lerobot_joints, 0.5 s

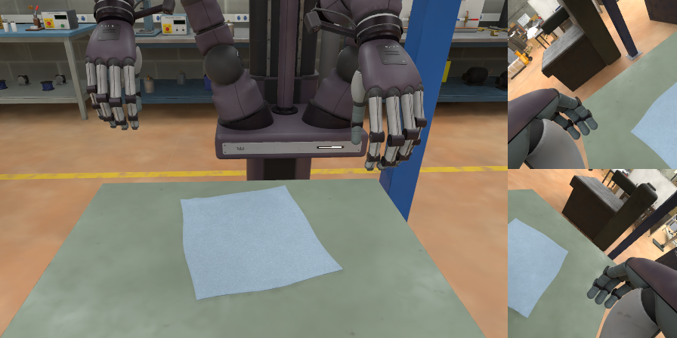R joints 8 -5 5 116 -19 33 -3, 520 -336 1080, -1 0 -100, 99 12 -1, 69, tips 15 1 140, 21 85 141, 4 85 141, -12 86 136, -27 86 121. L joints -34 26 -7 100 -52 38 59, 652 35 1067, 0 0 -100, -100 -1 0, 69, tips 15 -1 139, 21 -85 141, 4 -85 141, -12 -86 136, -28 -86 121. Torso joints 493. Camera 1134 -148 1290, -88 3 -47, 4 100 0
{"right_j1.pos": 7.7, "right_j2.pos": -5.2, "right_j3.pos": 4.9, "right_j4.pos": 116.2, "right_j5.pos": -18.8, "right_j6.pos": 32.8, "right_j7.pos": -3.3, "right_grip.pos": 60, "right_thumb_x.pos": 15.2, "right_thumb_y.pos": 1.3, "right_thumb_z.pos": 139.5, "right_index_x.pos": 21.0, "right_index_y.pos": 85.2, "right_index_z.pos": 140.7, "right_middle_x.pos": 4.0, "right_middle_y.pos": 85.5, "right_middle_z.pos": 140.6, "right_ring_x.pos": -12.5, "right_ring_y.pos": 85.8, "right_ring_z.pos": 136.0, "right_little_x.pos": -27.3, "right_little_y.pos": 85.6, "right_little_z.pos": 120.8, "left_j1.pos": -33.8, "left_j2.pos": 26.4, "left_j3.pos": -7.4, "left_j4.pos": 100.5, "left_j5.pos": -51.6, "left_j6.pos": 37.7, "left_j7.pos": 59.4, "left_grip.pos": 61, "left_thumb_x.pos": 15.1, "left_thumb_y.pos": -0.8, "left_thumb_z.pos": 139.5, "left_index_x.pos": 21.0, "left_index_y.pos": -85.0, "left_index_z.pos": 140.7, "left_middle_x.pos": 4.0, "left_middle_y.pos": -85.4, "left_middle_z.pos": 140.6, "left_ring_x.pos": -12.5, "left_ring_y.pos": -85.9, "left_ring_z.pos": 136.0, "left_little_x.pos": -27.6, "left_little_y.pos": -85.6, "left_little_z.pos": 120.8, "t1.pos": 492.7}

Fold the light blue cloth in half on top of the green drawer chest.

{"right_j1.pos": 4.7, "right_j2.pos": 12.1, "right_j3.pos": 8.3, "right_j4.pos": 108.1, "right_j5.pos": -21.5, "right_j6.pos": 26.4, "right_j7.pos": -4.5, "right_grip.pos": 48, "right_thumb_x.pos": 15.2, "right_thumb_y.pos": 6.9, "right_thumb_z.pos": 139.2, "right_index_x.pos": 21.0, "right_index_y.pos": 75.4, "right_index_z.pos": 140.8, "right_middle_x.pos": 4.0, "right_middle_y.pos": 75.9, "right_middle_z.pos": 140.7, "right_ring_x.pos": -12.5, "right_ring_y.pos": 76.4, "right_ring_z.pos": 136.0, "right_little_x.pos": -27.3, "right_little_y.pos": 78.2, "right_little_z.pos": 120.8, "left_j1.pos": -42.1, "left_j2.pos": 30.8, "left_j3.pos": -12.0, "left_j4.pos": 107.5, "left_j5.pos": -60.3, "left_j6.pos": 33.3, "left_j7.pos": 76.7, "left_grip.pos": 48, "left_thumb_x.pos": 15.3, "left_thumb_y.pos": -6.8, "left_thumb_z.pos": 139.1, "left_index_x.pos": 21.0, "left_index_y.pos": -75.2, "left_index_z.pos": 140.8, "left_middle_x.pos": 4.1, "left_middle_y.pos": -75.8, "left_middle_z.pos": 140.6, "left_ring_x.pos": -12.5, "left_ring_y.pos": -76.4, "left_ring_z.pos": 136.0, "left_little_x.pos": -27.5, "left_little_y.pos": -78.3, "left_little_z.pos": 120.7, "t1.pos": 492.7}
